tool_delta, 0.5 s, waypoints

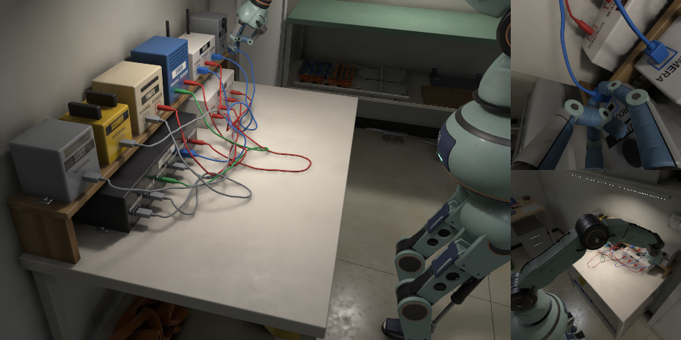R -37 419 1340, -39 91 11, -90 -41 17, 22, tips 0 28 103, 14 4 147, -14 3 147. Base. Camera 565, 2 54 84, 100 -4 0

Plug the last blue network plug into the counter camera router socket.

R479504499504508504485t500500500i485498493m515499494
